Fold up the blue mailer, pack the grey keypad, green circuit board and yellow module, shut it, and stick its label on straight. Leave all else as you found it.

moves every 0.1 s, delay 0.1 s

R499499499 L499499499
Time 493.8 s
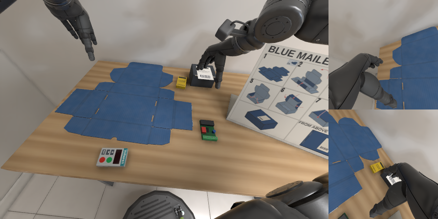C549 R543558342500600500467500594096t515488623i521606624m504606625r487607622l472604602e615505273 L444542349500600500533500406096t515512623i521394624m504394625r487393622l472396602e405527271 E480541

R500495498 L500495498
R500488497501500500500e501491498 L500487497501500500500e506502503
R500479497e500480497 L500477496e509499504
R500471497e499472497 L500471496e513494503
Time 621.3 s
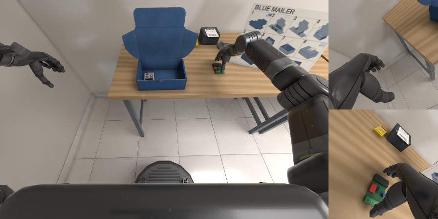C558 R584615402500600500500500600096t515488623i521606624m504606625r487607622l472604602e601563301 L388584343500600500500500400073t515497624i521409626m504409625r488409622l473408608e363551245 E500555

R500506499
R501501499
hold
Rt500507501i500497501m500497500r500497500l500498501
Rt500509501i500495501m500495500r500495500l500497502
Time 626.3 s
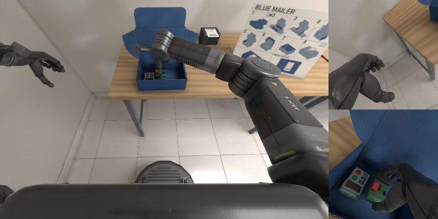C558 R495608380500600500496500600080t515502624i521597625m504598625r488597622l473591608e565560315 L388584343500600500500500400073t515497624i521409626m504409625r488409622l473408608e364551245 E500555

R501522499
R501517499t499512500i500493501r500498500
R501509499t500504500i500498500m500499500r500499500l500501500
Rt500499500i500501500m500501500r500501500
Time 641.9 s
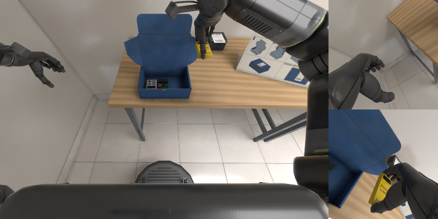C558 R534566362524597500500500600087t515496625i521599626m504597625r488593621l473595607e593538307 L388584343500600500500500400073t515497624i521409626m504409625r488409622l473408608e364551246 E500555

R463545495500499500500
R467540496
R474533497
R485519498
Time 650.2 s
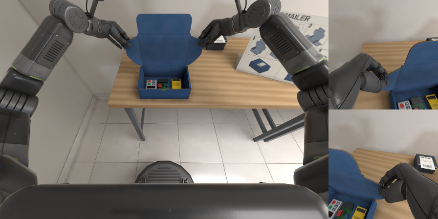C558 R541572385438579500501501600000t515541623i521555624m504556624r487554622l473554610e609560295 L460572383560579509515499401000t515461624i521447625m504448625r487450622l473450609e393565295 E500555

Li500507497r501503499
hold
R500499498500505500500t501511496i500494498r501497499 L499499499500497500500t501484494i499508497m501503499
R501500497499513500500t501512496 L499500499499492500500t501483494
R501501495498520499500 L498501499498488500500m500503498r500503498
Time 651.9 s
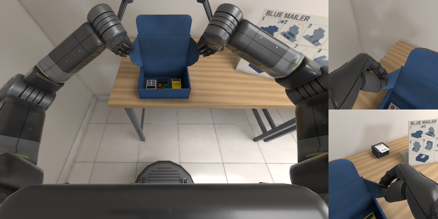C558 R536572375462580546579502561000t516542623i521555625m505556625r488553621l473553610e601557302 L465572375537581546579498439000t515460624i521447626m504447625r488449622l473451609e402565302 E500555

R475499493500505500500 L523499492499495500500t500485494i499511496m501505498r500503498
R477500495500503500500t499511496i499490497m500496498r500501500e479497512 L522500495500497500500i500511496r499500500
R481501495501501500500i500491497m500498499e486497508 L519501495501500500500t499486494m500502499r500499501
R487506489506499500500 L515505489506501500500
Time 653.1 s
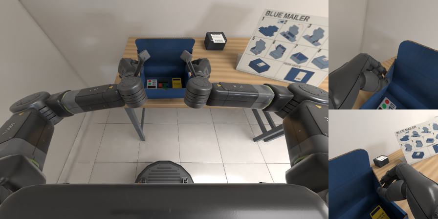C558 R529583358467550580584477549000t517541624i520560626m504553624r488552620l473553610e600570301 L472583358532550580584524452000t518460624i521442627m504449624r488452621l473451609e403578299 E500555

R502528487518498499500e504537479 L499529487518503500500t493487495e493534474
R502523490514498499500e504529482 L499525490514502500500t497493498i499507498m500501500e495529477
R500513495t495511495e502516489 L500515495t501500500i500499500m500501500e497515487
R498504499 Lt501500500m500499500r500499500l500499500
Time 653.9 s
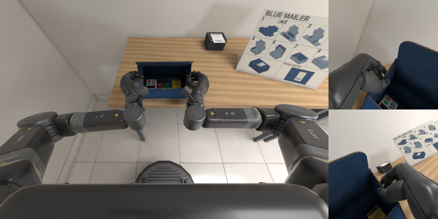C558 R530592353466530589584466543000t515541624i520558626m504553624r488552620l473553610e601584292 L471592353534531589583534456005t518463624i521438627m504447625r488449621l473448609e400590288 E500555

hold
Lt500502500i500498499m500497500r500497500l500497500
hold
hold
hold
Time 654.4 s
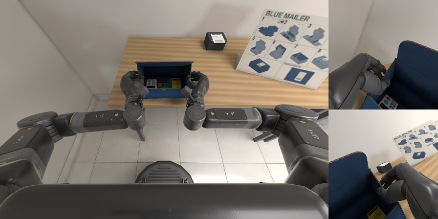C558 R530592353466530589583466544000t515541624i520558626m504553624r488552620l473553610e601584292 L472592353534531589583534456009t518464624i521436626m504444625r488446621l473445609e400590288 E500555

L499499497t499504500i500498499m500494500r500492500l500493500
L498498494t498505500i500499499r500491500e498504495
Rt495511495i500488496 L495495486t498506500i500499499m500493500r500491501l500493500e496510489
L492491475t498505500i500499500m500495500r499494501l499492500e493516480
L488486473500501501500t499506500i500497500m500494500r499494500l499491500e489511480
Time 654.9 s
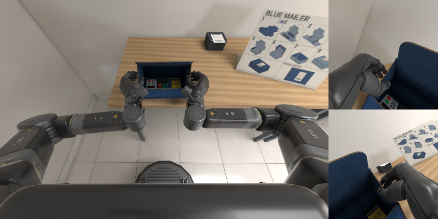C558 R529592353466530589583466544000t515540624i520558626m504552624r488552620l473553610e601584292 L471592351534531589583534456018t516469624i521435625m504437625r488437621l473438609e399592286 E500555

L485481483499502503500
L481475496495505508500t499505500i500496500m500495500r500495500l500495500
L478469507489509515500t500504500i500496500r500496500l500496500
L478464513484513521500t500505500i500495500m500495500r500495500l500495500
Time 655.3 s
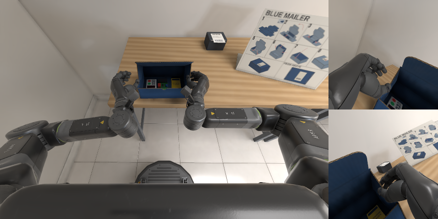C558 R529592353466530589583466544000t515540624i520558626m504552623r488552620l473553610e601584292 L466585344536536586580536452029t515475624i521431625m504431625r487431621l472429609e393591281 E500555

L481460515481515525500t500505500i500495500m500496500r500496500l500496500e468439501
R499501500501499499500 L490459515481516526500t500505500i500495500m500495500r500495500l500495500e479440507
R500501500503499499500 L502459515481516525500t500505500i500496500m500496500r500496500l500496500
R501502500506498498500e502508493 L516460516480516525500t500505500i500496500m500495500r500495500l500496500
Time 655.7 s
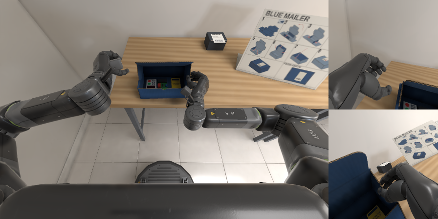C558 R529592353466530589583466544000t515540624i520558626m504552623r488552620l473553610e602584292 L459572349534565568556544430041t515481624i521425625m504425625r487425621l472423609e381569282 E500555

R501503500507498498500 L529459517480517526500t500505500i500496500m500496500r500496500l500496500
R501503500508498498500e502512490 L538464516482516524500t500505500i500496500m500496500r500496500l500496500
R502503500509498498500 L542474512484514521500t500505500i500496500m501496500r500496500l500496500
R502504500510498497500e502510490 L549486508487511517500t500504500i500496500m501496500r500496500l500496500
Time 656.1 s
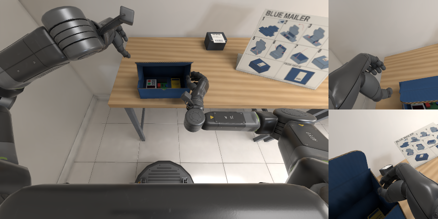C558 R529592353465522591582461542000t516540624i520558626m504552623r488552620l473553610e602587289 L467557355520589542524537410052t515487624i521420625m503420625r487419621l472417609e391552296 E500555

R502504500510498497500e502509491 L559494505491508514500t500504500i500495500m500495500r500495500l501498500
R502504500509498497500e502510491 L567499504494506511500t500504500l500497500
R502504500509498497500e502509491 L570502503495505509500t500505500i500495500m500495500r500495500l500497500
R502503500509498497500e501507493 L558503502495504506500l500497500
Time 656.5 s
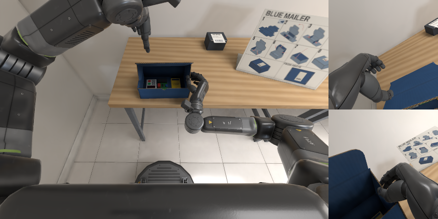C558 R530593353463511592580453538000t517540624i520558626m504552623r488552620l473553610e603591286 L489554357505596526506526404063t515492624i521414625m504414625r487414621l473413609e414542310 E500555

R502503500509499498500 L538505501495503504500t500505500i500495500m500495500r500495500l500496499
R501502500508499498500 L517511501495501501500
R500502500506499498500 L504518501495501500500t500504500i500496500m500496500r500496500l500495498
R500502500504499498500 L499523498493500499500t500503500r500497500
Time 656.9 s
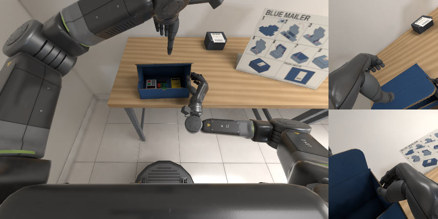C558 R530593353461501592578447533000t517540623i520558626m504552623r488552620l473553610e602593284 L505556358499598519500519402073t515497624i521409625m504409625r487408622l473408608e431539314 E500555

R500501499503499498500 L498525493490500500500t500503500i500498500m500497500l500497499
L499526488489500500500i500498500r500498500e498511500
L500528486488500500500e498510500
L499529488489500500500e495505499
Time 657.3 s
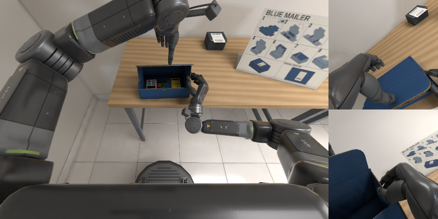C558 R530594353460498592577445532000t517540624i520558626m504552623r488552620l473553610e602594284 L506566355499600507500507400080t515500624i522406625m504406625r487405622l473404607e431544315 E500555

L499530492492500500500e494505499
Rt494515494 L498526496498500500500t500498501i499501500m500501501r500501500l500501500
L498523498502500500500t500496501
Ri501492497 L498518500507500500500t500494501m500501500r500503500l500502501
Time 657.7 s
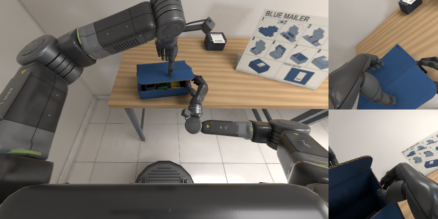C558 R530595353460498592577445532002t515537624i520555625m504552623r488552620l473553610e602594284 L506577352500600495500495400086t515506624i521405625m504405625r487405622l473405607e430546315 E500555

L498515500511500500500t500486502i500504501m500502500l499499500
L499513500515500500500t501481502i500506501m500503500r500504500l499501500
Ri500494497 L499510500519500500500t502477502i500508501m500504500
L499509501522500500500t502482501r500504500l500503501
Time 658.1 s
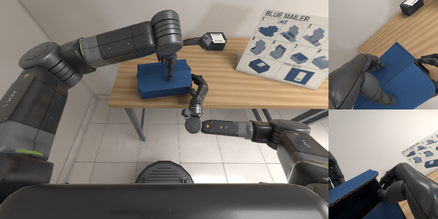C558 R530595354461498592577445532002t515537624i521555625m504552623r488552620l473553610e602594284 L506582352500600506500506400079t513503624i521409626m504408625r487408622l473407608e428550314 E500555

L499509502523500500500t502491501i500502500m500501500
L499508502519500500500t502502500i500497499m500499500
Rt498516494i499490497
L499502501505500500500t502501500
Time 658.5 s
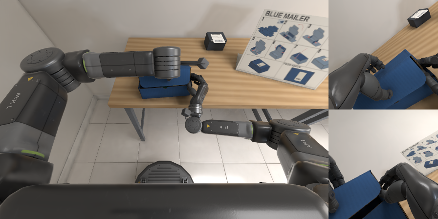C558 R530595354461498592577445532002t513537624i521557625m504552623r488552620l473553610e602594284 L506585354500595532500532405064t513491625i521413626m504410625r487412622l473410609e426553314 E500555

Le500498500
hold
hold
L499501501504499500500
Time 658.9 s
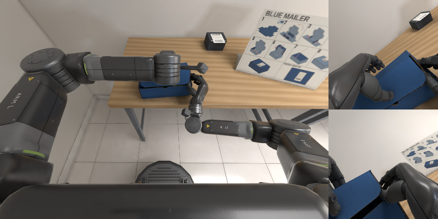C558 R530594354461498592577445532002t513537624i521557626m504552623r488552620l473553610e602594284 L506585354500593535499535407069t514494625i521411625m504409625r487412622l473410609e426552314 E500555

L499501501506499500500
Rt499516494 L499500500499500500500
Rt500512496i500492497 L499497498491500500500
Rt500504499i500497499 L499495498485500500500t501499500l500499500
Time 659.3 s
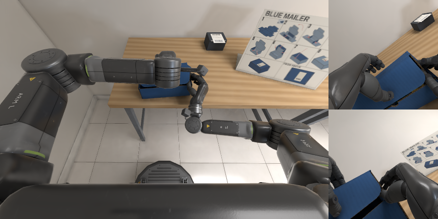C558 R530595354461498592577445532002t513537624i521557626m504552623r488552620l473553610e602594284 L506586354499593538500538407069t514494625i521411625m504409625r487412622l473410609e426553314 E500555

Rt500499500i500501500m500501500l500501500 L499494497485500499500t501501500i500499500r500499500l500498500
Rt499499500i500501500m500502500r500502500l500502500 L499495498490500499500t501502500m500501500r500498500l500498499
Rt499498500i500502500m500503500r500503500l500503500 L499498498496500500500
Rm500502500l500502500
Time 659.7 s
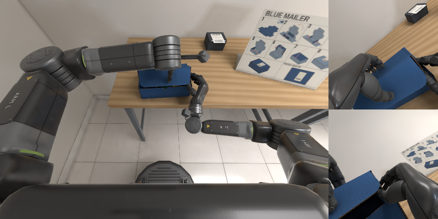C558 R530594353460498592577445532006t513535625i521559626m504553623r488553620l473554610e602594284 L506584353500598520500520402071t515496625i521410625m504409625r487411622l473410609e426552314 E500555

Rt500499499i500501499m500502500r500502500l500502500 L499499499
R499500498t500498499i500502499m500502500r500502500l500502500
R499501496i500502500r500502500l500502500 Lt500500499
R501503488t501497500i500503500m500505501r500506501l500507500
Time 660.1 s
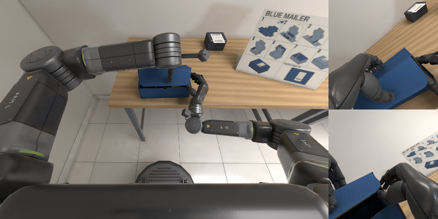C558 R530594353460498592577444532010t513533624i521561625m504556623r488556620l473557610e602594284 L506584353500598519500519402072t515497625i521410625m504410625r487410622l473411609e427552314 E500555

R503506480t501497500m500507501r500507501l499509500
R510506477t502496501i500503500m500507502r500507501l500509500
R518504479498499497500m500505501r499505500
R531495487494496488500t501494500i500505500m500507500r499507500l500506500
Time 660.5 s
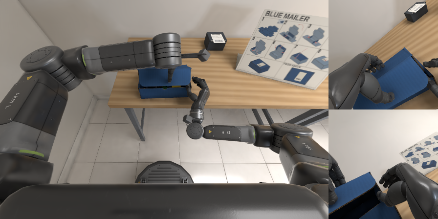C558 R532597347460498592577444532019t514530624i521564625m504563625r488563621l472566610e605595280 L506584353500598519500519402072t515497624i521410625m504410625r487410622l473411609e427552314 E500555

R539487494489492477500t500498500i500502500m500503500r500503500l500502500 Lt499499501
R535483500486490472500t500496500i500504500m500505500r500505500l500504500
R523485502485491471500r500502500
R515486507484492471500t500496500i500503500m500504500r500503500l500504500
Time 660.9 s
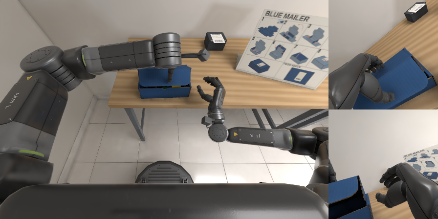C558 R545594344455521587557432546028t515525624i521568625m504568625r488569621l473571610e622579270 L505584353500598519500519402072t515497624i521410625m504410625r487410622l473411609e427552314 E500555

R511486511484492471500
R510488515484492471500t500497500i500502500m500502500r500503500l500502500 Lt500498500
R509489518484492471500i500503500m500502500l500502500
R506490521485492472500t500498500r500502500
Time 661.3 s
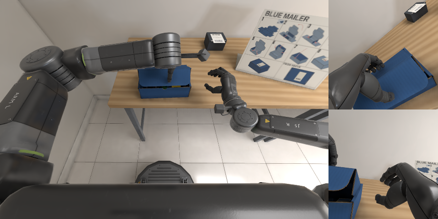C558 R551591348461555574523429566035t515521624i521572625m504572625r487572621l473575610e631563262 L505584353500598519500519402072t515497625i521410625m504410625r487410622l473411609e426552314 E500555

R504491522486490473500t500498500i500502500m500502500r500502500l500502500e499472511
R502493524486488475500e496473517 Le499497500
R501495526487486477500t500497500i500502500m500502500r500502500l500503500e494472519
R497498529488481481500i500503500m500502500r500502500 Lt500498500
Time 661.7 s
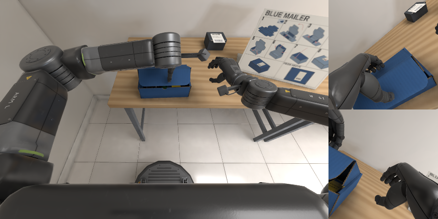C558 R553589356478580556489441580040t515519624i521574625m504575625r487575621l473577610e631552265 L505584353500598519500519402072t515497624i521410625m504410625r487410622l473411609e426551314 E500555

R493499531490478485500m500502500r500502500
R492499525493482491500t501497500i500503500m500503500r500503500l500503500
R493499517496488495500r500503500e487476518 Le501500500
R494501511497491498500t500498500e488478514 Le501500500
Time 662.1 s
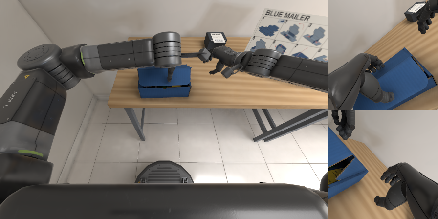C558 R552589367483590539457457580046t515517624i521578625m504577625r487578621l473580610e626541275 L505584353500598519500519402072t515497624i521410625m504410625r487410622l473411609e426550314 E500555

R493501510497491499500
R492503510497491499500
R494500513498493498500
R496500515499494498500e489496513 Lt500497500
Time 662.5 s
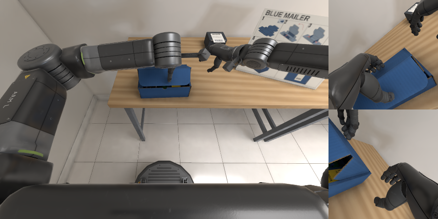C558 R549590371481592533446462575049t515515624i521579625m504579625r487580621l473582610e621531281 L505584353499598519500519402072t515497624i521410625m504410625r487410622l473411609e426550314 E500555

R494501516498491497500t500498500i500502500m500502500r500502500l500502500e496524513
R489506517495487497500
R484507520495483497500r500501500
R480508523495482497500t500499500i500501500m500501500r500501500
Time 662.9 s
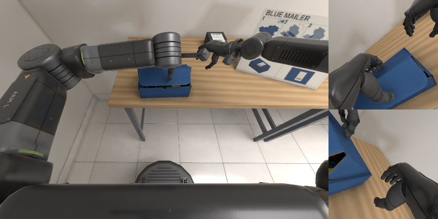C558 R547591378481594527437467570052t515514624i521580625m504580625r487581621l473583610e617536287 L505584353500598519500519402071t515496624i521410625m504410625r487410622l473411609e427550314 E500555

R476514525495481496500 Lt501498501
R470520527494480495500
R470522523495482495500
R482513513497490497500
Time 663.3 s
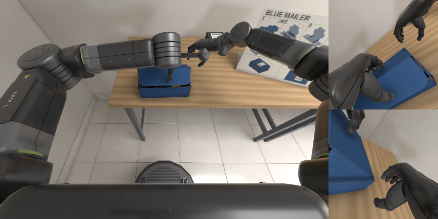C558 R538597387480597514419476553053t515513624i521581625m504581625r487582621l473584610e603548301 L505584353500598519500519402071t515496625i521410625m504410625r487410622l473411609e426550314 E500555

Lt500498500
R501498499501500499500 Lt500498500
hold
hold
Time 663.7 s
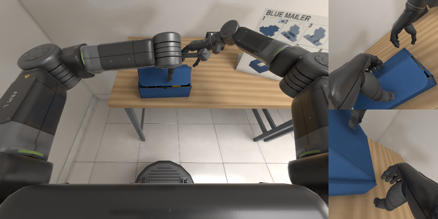C558 R534601390481598509414479546053t515513624i521581625m504581625r487582621l473584610e594551306 L506584352500598519500519402071t515496625i521410625m504410625r487410622l473411609e427550314 E500555

R498501500500500500500 Lt500499500
R492510499500498500500
R486519497500497500500
R485522495500497500500 Lt500499500
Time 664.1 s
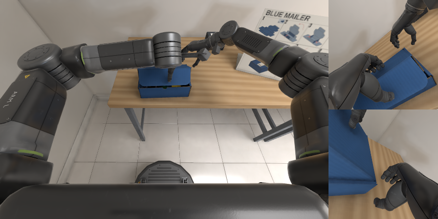C558 R533602391481598510413479545053t515513624i521581625m504581625r487582621l473584610e593552307 L506584353500598519500519402071t515496625i521410625m504410625r487410622l473411609e427550314 E500555

R489516494 L499501499501500500500t500498500i500502500m500502500r500501500l499498499
R494510492 L500505499507498500500t500496500m500501500
R497505490 L501510499514497500500t500489500i500506500m500503500r500503500l499500500
R498502492 L501512500518497500500t501483499i500508500m500505499r500506500l499501500
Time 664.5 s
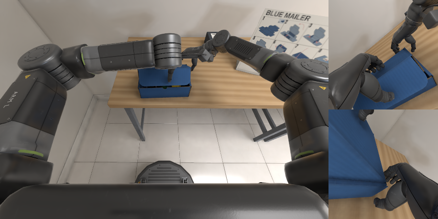C558 R529609388481598509412479543053t515513624i521581625m504581625r487582621l473584610e592556307 L506584353499598521501521402070t515496624i521412625m504411625r487411622l473413610e427551314 E500555

L501510501518498500500t501491500i500503500m500503500l499501499
R498500497500499500500 L501506502516499500500i500501500m500502500r500506500l499502499
Ri501499500 L500504503513500500500t502498500i500501500
L500503503511500500500
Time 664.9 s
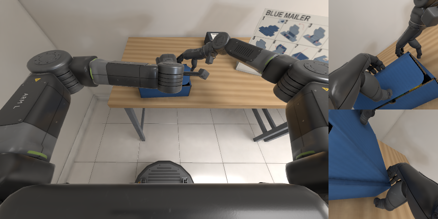C558 R529610387481598509412479543054t515513624i520582625m504581625r487582621l473584610e594556306 L506588354498590543503543410057t513488624i521417625m504415625r487417622l473417611e428554314 E500555

Ri502499500 L500503502510500500500t502497500e502501500
L500504500510500500500
L500505498509500500500
Ri502498500 L500507497507500500500
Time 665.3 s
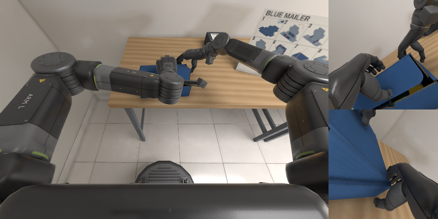C558 R529610387481598509412479543054t515513624i520582625m504581625r487582621l473584610e594556306 L506589355498584554503554416057t513488624i521418625m504415625r487419622l472417609e429556314 E500555

L499507497506500500500
L499508498
L499508498
L499507498t501494500i500504500m500505500r500502500l500503500
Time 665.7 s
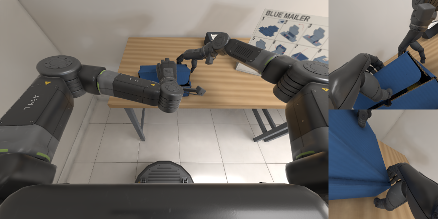C558 R529610387481598509413479543054t515513624i521582625m504581625r487582621l473584610e593556306 L506592354498580560503560420056t514488624i521418625m504415625r487419622l472417609e430558314 E500555

Ri502498500 L499506496500500500500r500504500l500505500
L498504494497500500500t501494500i500505500r500501500
Ri502498501 L497503492493500500500t501495500i500503500m500502500
R499499498i501498501 L496501491489500499500t500498500i500501500m500501500l500499500e495496500
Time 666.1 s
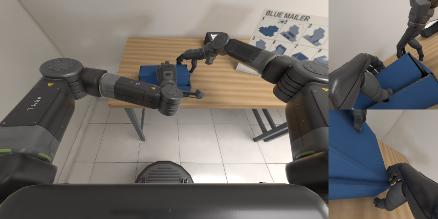C558 R528610387481598509412479543053t515513624i522581625m504581625r487582621l473584610e593556306 L506594353498580560503560420054t514487624i521418625m504418625r487421622l472421609e430560313 E500555

L495501490485500499500t500501500i500499500m500499500l500497500
Ri499499500 L496501490483500499500t499503500i500499500m500499500r500499500l500496500
Ri499501499 L498502491483500500500t499502500i500501500m500501500l500498500
Ri499502499 L499504492483500500500t500501500i500501500m500501500r500499500l500499500
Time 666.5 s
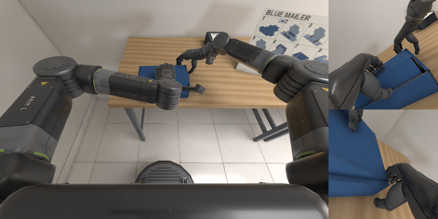C558 R528610387481598509412479543053t515513624i523579626m504581625r487582621l473584610e594556306 L505595349498590544503544410057t514487624i521416626m504415626r487419622l472418609e427558313 E500555

Ri499502500 L499504493483500499500t500504500i500498500m500499500r500497500l500497500
L499504494485500499500t500510500i500491500m500493499r500489500l500492499
L499505495488500499500t501504500i500496500m500499499r500495500l500494500
L499506496492500500500t501506500i500493500m500495500r500493500l501495499
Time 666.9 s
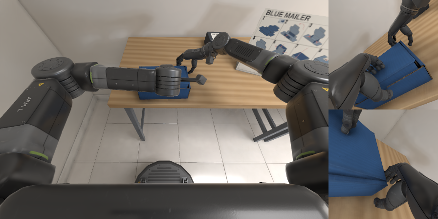C558 R528610387481598509412479543054t515513624i521582626m504581625r487582621l473584610e594556306 L505597346499597524503524403066t514492624i521412626m504410625r487415622l472414609e427559313 E500555

L499507496494499500500t501504500i500494499m500497500l500497499
L500507497496499500500t500508500i500492499m499493500r500493500l500494497
L499507498i500497500m499494500l499493498
L499507499t500503500i500501500l499493497
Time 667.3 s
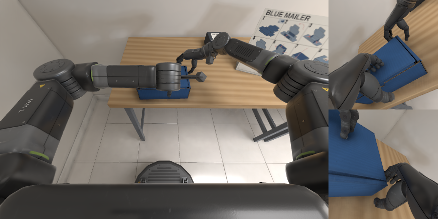C558 R529610387481598509412479543054t515513624i521582626m504581625r487582621l473584610e594556306 L505599344499599515504515401080t515499624i521403625m504404625r487407622l473410609e427560313 E500555

L498506500
L499504500i500501500
Lm500499501l500500501
Ll500501501
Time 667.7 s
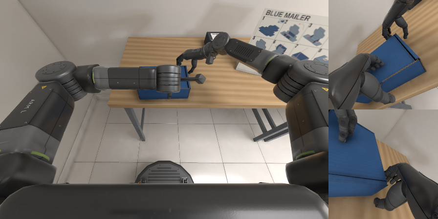C558 R529610387481598509412479543054t515513624i521582626m504581625r487582621l473584610e594556306 L505601344499599514504514401085t515502624i521404625m504401625r487404622l472403606e427561313 E500555

Lm500500501l500501500
Ll500499500
R500490499 L498492500e499492501
R501474499 L499475500m501501501l500500501e499483502
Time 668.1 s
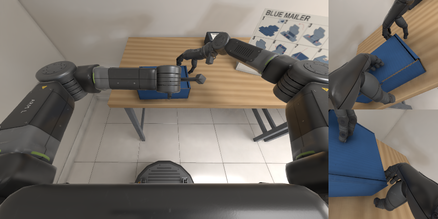C558 R528610387481598509412479543054t515513624i521582626m504581625r487582621l473584610e593556306 L505601344499599515504515401085t515502624i521404625m504401625r487404622l472404606e427561313 E500555

R504459495500502499500t500501500i500499500m500499500r500499500l500499500 L495461501499501500500m500502500l500500501e495477502
R509453488499505499500e519466489 L487459500498503500500m500502500
R519454476498512497500m499500500r500497500l500497500e532461479 L470466502496506500500m500502500
R530456463497520496500t501508500i500496500m500498500e543452465 L450471506493511500500m500501500
